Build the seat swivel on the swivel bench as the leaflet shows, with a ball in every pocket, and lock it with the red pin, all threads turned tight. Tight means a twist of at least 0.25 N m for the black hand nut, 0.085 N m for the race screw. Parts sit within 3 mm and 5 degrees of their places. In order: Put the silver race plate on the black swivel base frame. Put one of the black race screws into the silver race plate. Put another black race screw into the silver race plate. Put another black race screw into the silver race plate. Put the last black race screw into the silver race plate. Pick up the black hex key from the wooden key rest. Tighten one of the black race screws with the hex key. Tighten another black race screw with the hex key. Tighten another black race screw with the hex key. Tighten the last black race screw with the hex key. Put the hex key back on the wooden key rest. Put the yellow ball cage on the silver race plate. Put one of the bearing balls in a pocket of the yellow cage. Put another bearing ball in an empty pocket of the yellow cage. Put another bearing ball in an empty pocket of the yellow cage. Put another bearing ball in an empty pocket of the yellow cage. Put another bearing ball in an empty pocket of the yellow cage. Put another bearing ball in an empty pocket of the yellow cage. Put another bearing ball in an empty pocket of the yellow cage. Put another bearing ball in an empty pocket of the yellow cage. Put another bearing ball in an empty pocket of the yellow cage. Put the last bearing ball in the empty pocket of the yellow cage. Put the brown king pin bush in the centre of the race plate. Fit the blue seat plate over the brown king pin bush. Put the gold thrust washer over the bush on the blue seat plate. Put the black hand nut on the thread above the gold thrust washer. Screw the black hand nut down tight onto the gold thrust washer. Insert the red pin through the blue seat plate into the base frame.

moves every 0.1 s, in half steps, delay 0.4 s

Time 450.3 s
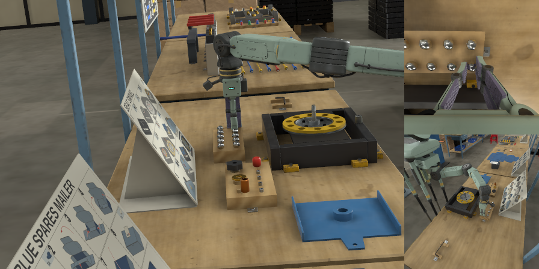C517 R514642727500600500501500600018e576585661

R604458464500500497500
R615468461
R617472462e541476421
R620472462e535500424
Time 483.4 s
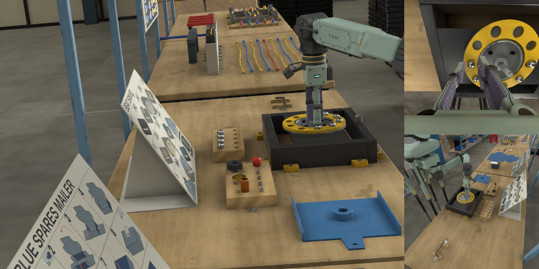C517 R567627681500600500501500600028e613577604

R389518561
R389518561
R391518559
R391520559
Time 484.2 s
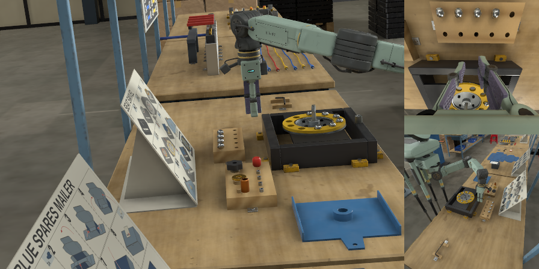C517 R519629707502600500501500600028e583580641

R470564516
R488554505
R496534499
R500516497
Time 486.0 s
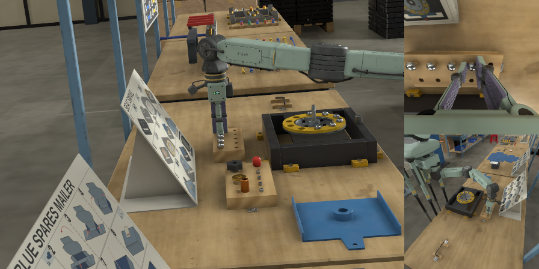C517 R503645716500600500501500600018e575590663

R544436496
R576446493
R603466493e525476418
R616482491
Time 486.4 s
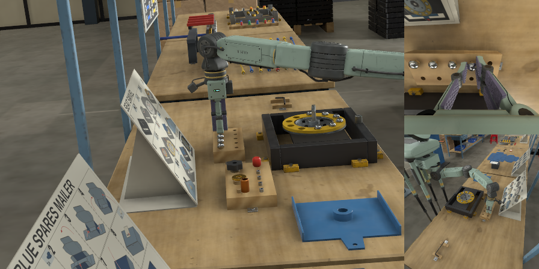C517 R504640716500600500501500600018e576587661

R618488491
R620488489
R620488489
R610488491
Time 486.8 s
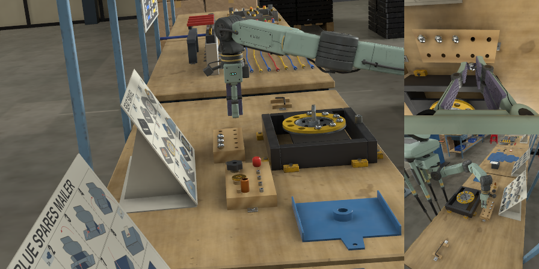C517 R525630715498600500501500600018e582580645

R597494493
R571512496
R537528498
R514538499
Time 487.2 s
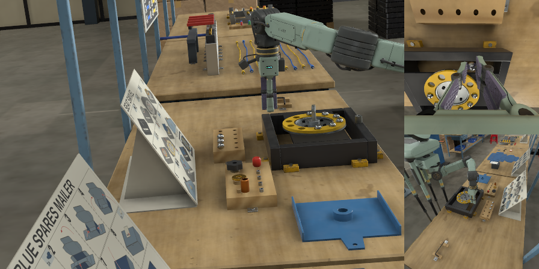C517 R550628713499600500501500600018e589576632

R503534500
R500520500
hold
hold
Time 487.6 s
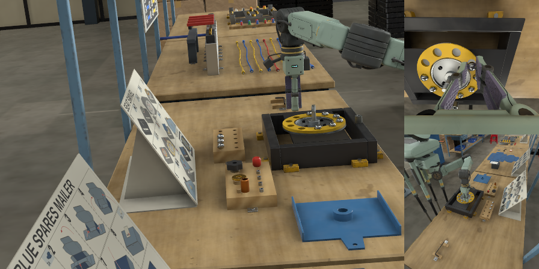C517 R560631712500600500501500600018e591576628

R500500500500500500510
hold
hold
hold
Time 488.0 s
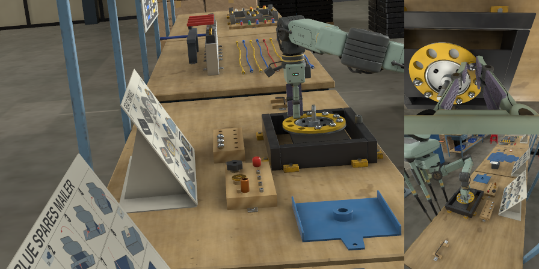C517 R560635712500600500501500600018e591578627

R500498500
R500486500
R497472500e501494501
R480454498e499490507
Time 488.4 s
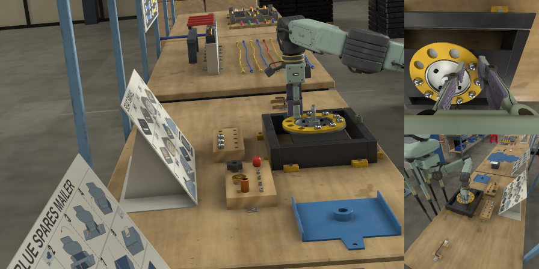C517 R560635712500600500501500600028e591578627

R456442495
R424464491
R399498490
R385518488
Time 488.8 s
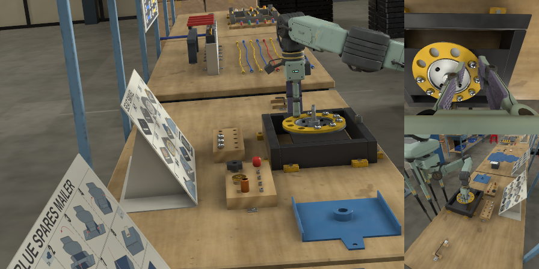C517 R559631712500600500501500600028e591576628

R383522487
R382522485
R383524487
R390530488
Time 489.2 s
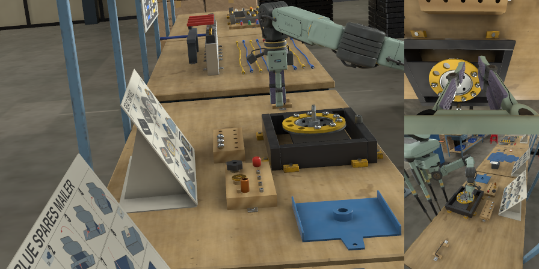C517 R541625710501600500501500600028e587577635

R400538489
R432550493
R459562495
R481556497
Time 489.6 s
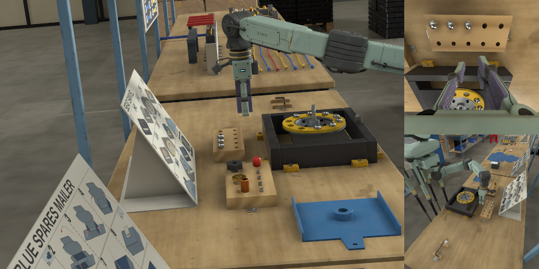C517 R516630707502600500501500600028e580582649

R494544500
R500522500
R500508500
hold
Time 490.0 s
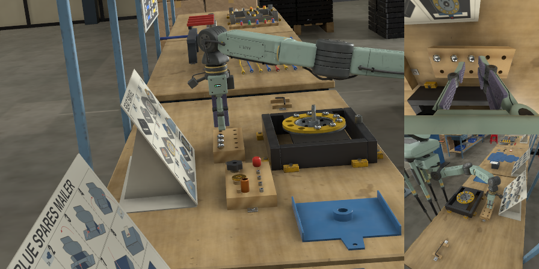C517 R503642706501600500501500600028e577589655

hold
R500500500500500500472
hold
hold
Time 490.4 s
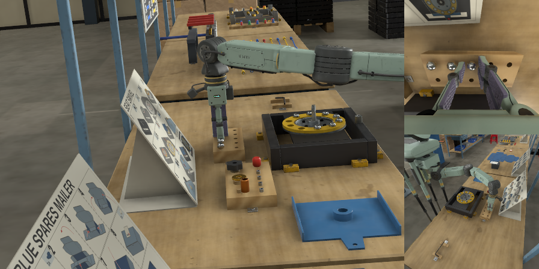C517 R503645706500600500501500600028e577590654

hold
hold
hold
hold
hold
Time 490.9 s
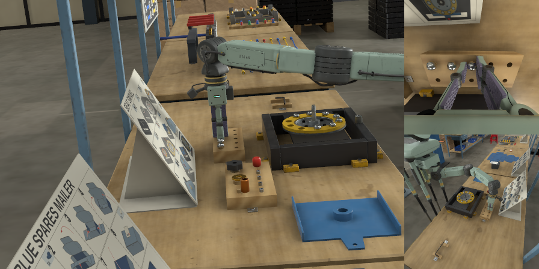C517 R503645706500600500501500600019e577590654

R500492500
R500478500
R512458495
R536436487
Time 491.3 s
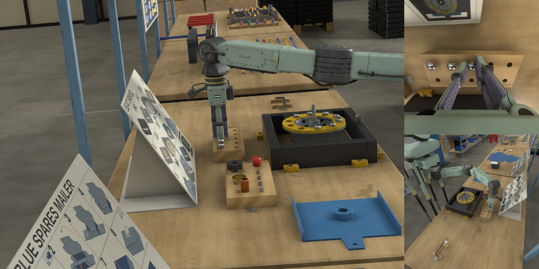C517 R503645706500600500501500600018e577590654

R565434472
R594454461
R612474453
R618480452e557488398
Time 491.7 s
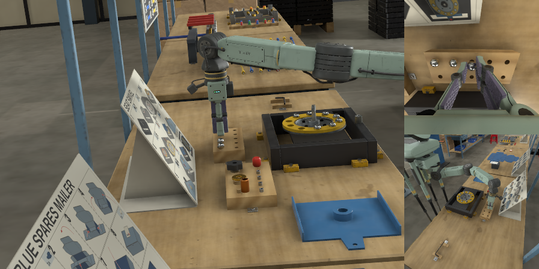C517 R505638705500600500501500600018e578585651

R618480452e561488407
R618482452e566488414
R612488455
R600496460
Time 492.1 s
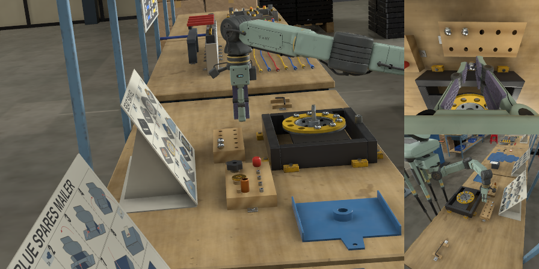C517 R526629696499600500501500600018e589579629

R576510469
R547530480
R525542490
R508542497
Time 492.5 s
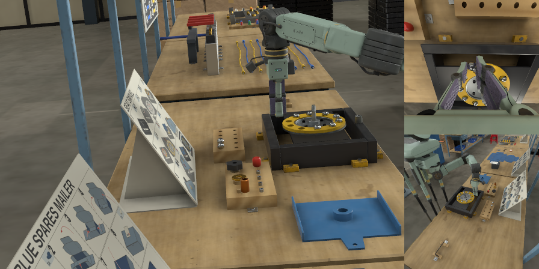C517 R550626687499600500501500600018e604577612

R503528500
R500512500
hold
R500500500
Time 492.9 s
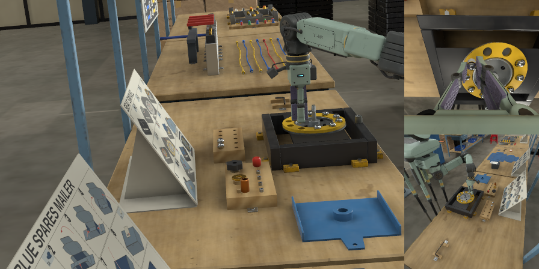C517 R559633683500600500501500600018e607580607

hold
R500500500500500500510
hold
hold
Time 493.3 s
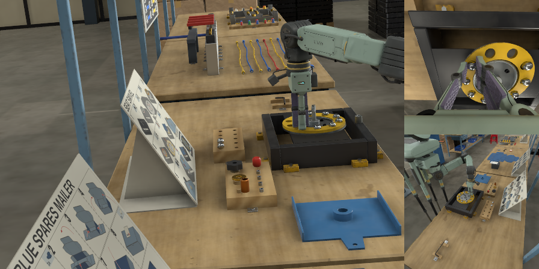C517 R560635683500600500501500600018e607581607

hold
R500494500
R500480500
R490462502
R469444507
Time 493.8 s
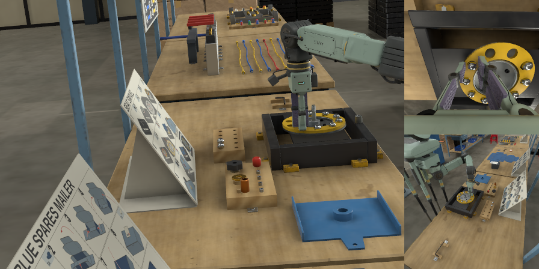C517 R559635683500600500501500600028e607581607

R440450513
R409480521
R389510525
R385522526
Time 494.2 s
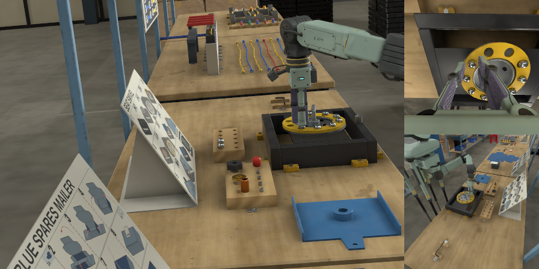C517 R558629683500600500501500600028e606577609

R384522525
R385522523
R387526525
R394534523
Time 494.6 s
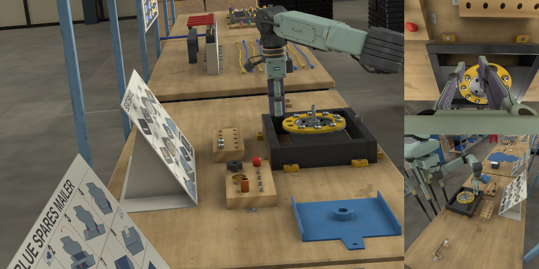C517 R534626688502600500501500600028e594578623

R415544518
R447558511
R472560504
R490550502
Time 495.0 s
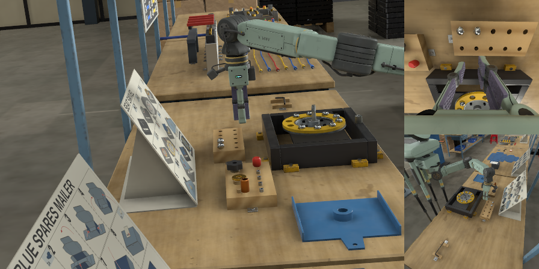C517 R513630693502600500501500600028e582583642

R497532500
R500514500
hold
hold
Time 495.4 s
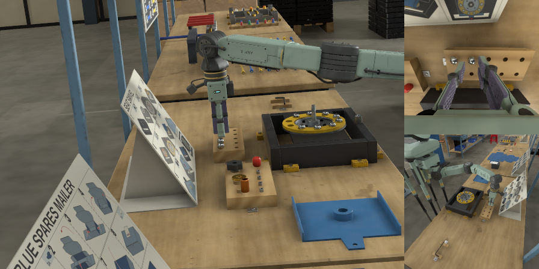C517 R503643695501600500501500600028e578589648

R500500500500500500472
hold
hold
hold
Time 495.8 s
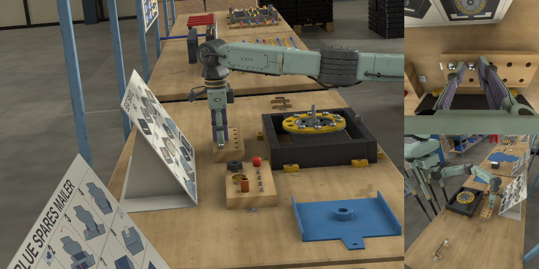C517 R503645695500600500501500600028e579590647

hold
hold
hold
R500486500
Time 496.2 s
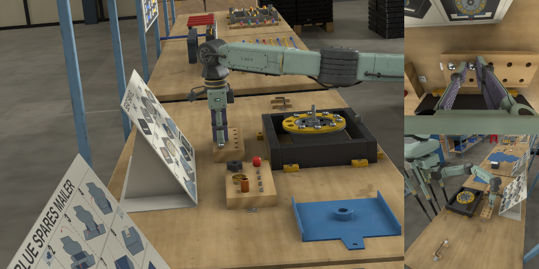C517 R503645695500600500501500600019e579590647

R504468501
R533450505500502500500
R569442510500506500500
R597448514500510500500e533472436
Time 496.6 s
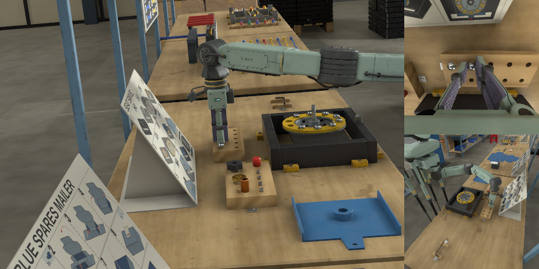C517 R503643695500600500501500600018e579589647

R616462518501512499500
R626470518500514497500
R626472518500512497500
R616478518500510497500
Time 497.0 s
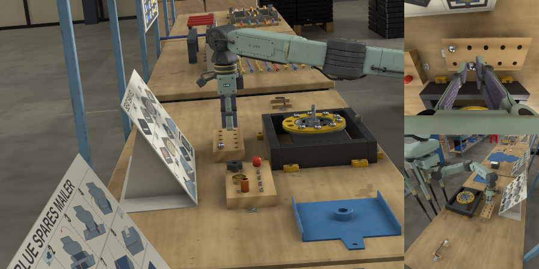C517 R516632697499600500505500600018e583583638

R601490516501510496500
R573512511501508496500
R542534508
R519542503500502497500
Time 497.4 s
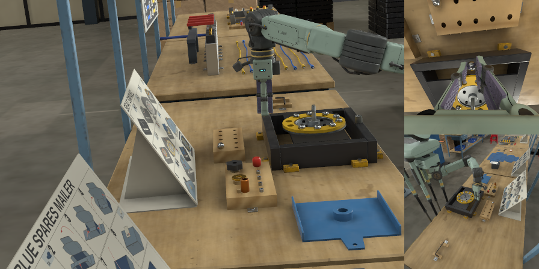C517 R542627701498600499514501599018e592578626

R506538503
R501520501
hold
R500500500
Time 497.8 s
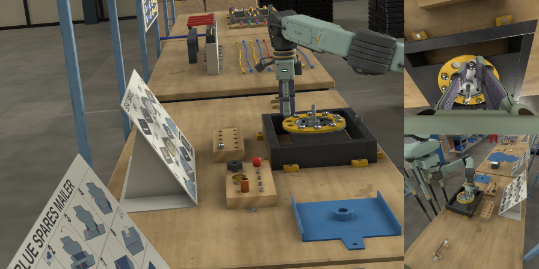C517 R553632703500600500518500598018e593579623

hold
hold
hold
R500500500500500500510
hold
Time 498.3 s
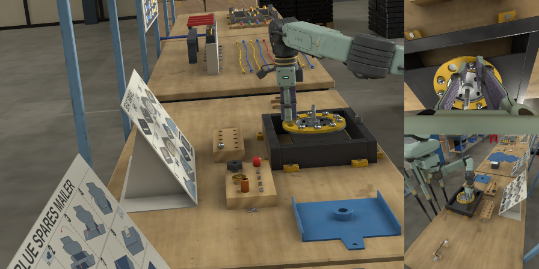C517 R553635703500600500518500598018e593580623

hold
hold
R500494500
R500480500
R491462495
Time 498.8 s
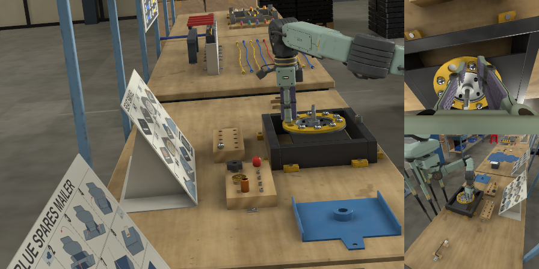C517 R553635703500600500518500598028e593580623

R472444489500498500500
R445446480500494500500
R416476471500492500500
R394504462500490500500
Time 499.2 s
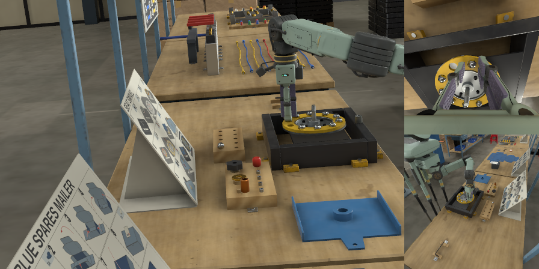C517 R552630703500600500518500598028e594578623

R386516457500488500500
R387518458499488501500
R387518461500488503500
R396526463500490503500
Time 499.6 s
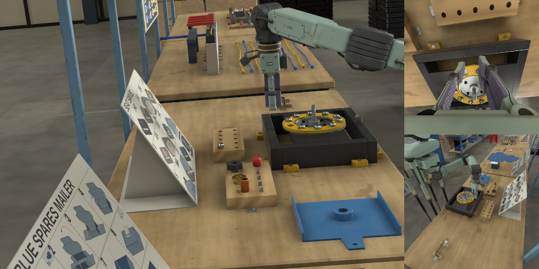C517 R536624697501600500513500599028e591577627

R413540468497492503500
R436554475497494503500
R461566487
R480566493500498503500
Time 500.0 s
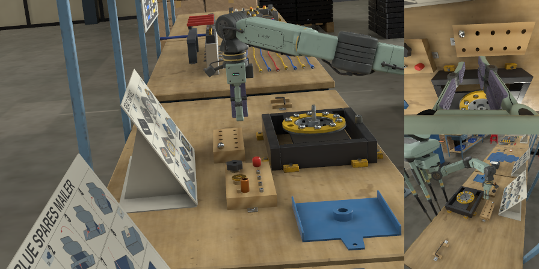C517 R512628688502600501504499600028e584581637

R493550499
R500532500
hold
R500502500
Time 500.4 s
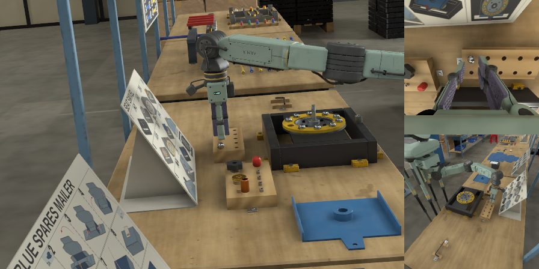C517 R503640685501600500501500600028e581588641

hold
hold
R500500500500500500472
hold
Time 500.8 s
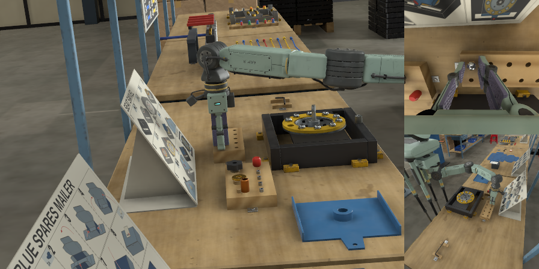C517 R503645685500600500501500600028e581590640

hold
hold
hold
hold
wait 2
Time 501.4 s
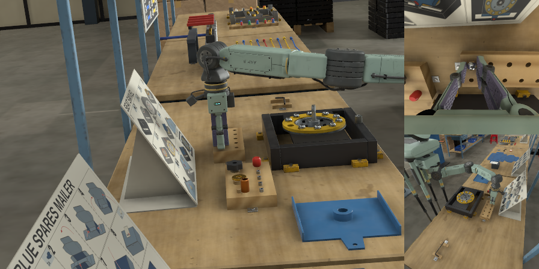C517 R503645685500600500501500600019e581590640

R500492500
R500476500
R517460502
R551446508
